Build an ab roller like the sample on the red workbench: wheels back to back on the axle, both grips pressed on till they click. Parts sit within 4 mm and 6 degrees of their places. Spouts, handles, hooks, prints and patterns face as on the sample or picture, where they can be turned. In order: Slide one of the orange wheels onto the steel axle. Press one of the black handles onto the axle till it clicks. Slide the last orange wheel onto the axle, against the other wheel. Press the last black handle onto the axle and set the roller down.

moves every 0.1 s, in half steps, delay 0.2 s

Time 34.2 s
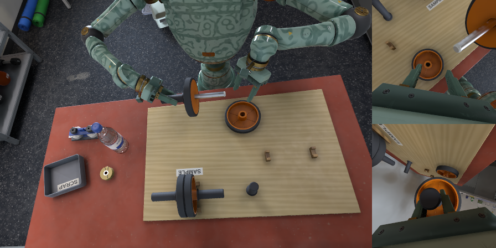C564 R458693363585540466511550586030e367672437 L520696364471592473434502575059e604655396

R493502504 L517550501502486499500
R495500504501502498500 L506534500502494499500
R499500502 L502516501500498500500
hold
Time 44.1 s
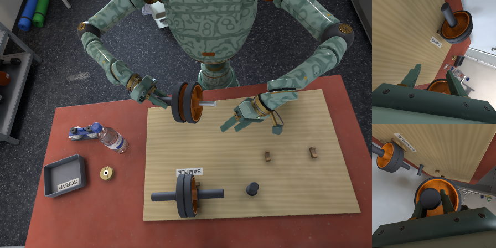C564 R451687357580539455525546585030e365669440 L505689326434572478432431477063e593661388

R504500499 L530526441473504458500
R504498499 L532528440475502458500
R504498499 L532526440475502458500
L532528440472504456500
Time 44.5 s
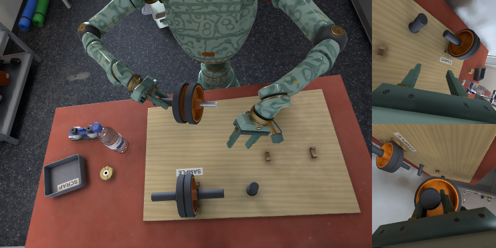C564 R452688356580539455525546585030e366669439 L512695312458584465412453491063e586657384

R504498499 L530528441473504458500
L527528444476504461500
R502498499 L523530451479504465500
R502500501499498498500 L518532463482502474500e477508494
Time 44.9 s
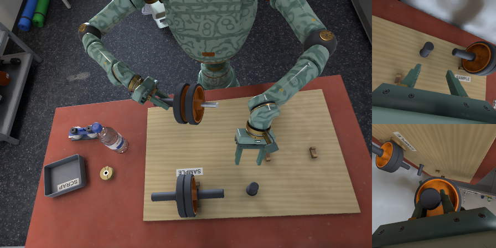C564 R453688355580539455525546585030e366669438 L518702299484584449402482501063e578657381

R502498501 L512532478487502483500
L507526489493502492500
R501496502 L503516497
L500506500
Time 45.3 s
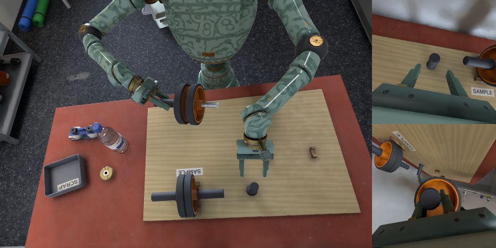C564 R453688355581539455525546585030e366670438 L522708291497580440400499504063e572659379

hold
hold
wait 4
L500510494
L500522485499498498500
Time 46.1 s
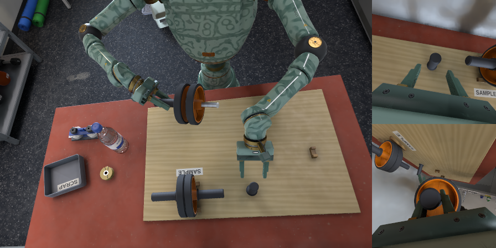C564 R453688355581539455525546585030e366669438 L522710291497580439400500505063e572660379

L500538473
L501552462
L500554460
L500548465
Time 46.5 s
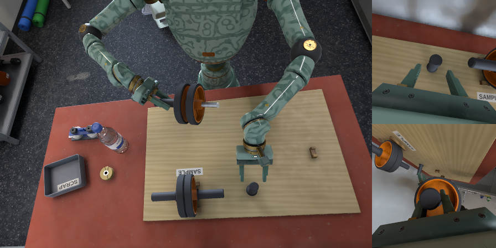C564 R453688355581539455525546585030e366669438 L522715288498580439400500504063e567663378

L499532475
L500518487
hold
hold
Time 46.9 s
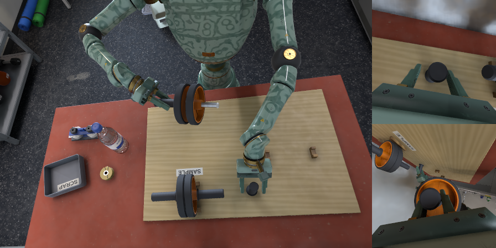C564 R453688355581539455525546585030e366669438 L522725280498580440400500504063e554668378

hold
hold
L499500502500500500460
L501500502500500500460
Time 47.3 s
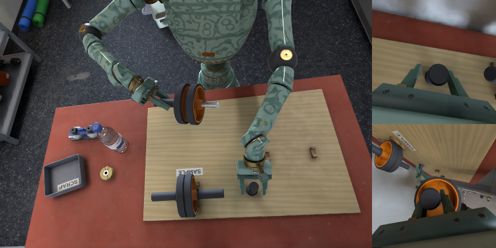C564 R453688355581539455525546585030e366669438 L522726279498579439400500504063e552668378

L501498502500500500460
L500498500500500500490
L500496500500500500490
L501488502500500500490
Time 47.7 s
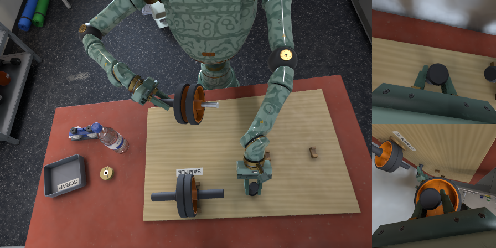C564 R453688355581539455525546585030e366669438 L522726279498580439400500504031e552669378

L501476502
L500460506501498504500
R502498501 L500448513505496509500
R502500501 L501448525511494515500
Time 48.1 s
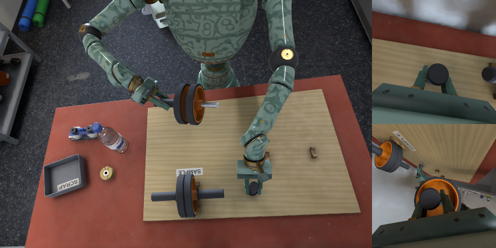C564 R453688355581539455525546585030e366669438 L522724279498580439400501504030e553667378

R504502499 L501452537517488522500e549472504
R504502499 L503460549522484531500e556476504
R506502498502500499500 L500468556526484536500
R506502500 L500470561527482540500
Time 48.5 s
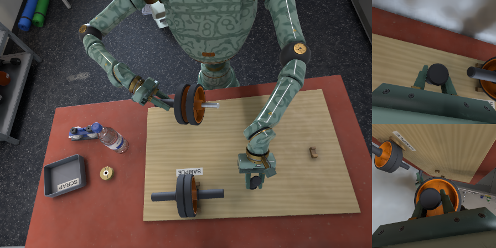C564 R453689355581539455525546585030e367670438 L522713284493583445401489498030e562662377

R506502498 L500472561527482540500
R504502499501502498500 L500472561527482540500
R504504499 L500472561527482540500
R506504498 L500472561529480539500
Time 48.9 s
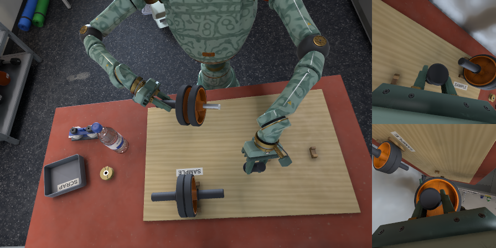C564 R454689354581540456525546586030e367670436 L522706296475588459409465480030e575660380

R508504498502500499500 L498472561529480541500
R507504496 L496474562527482542500
R509506495501500498500 L498478561527482542500
R510506497503500497500 L498476561527482542500
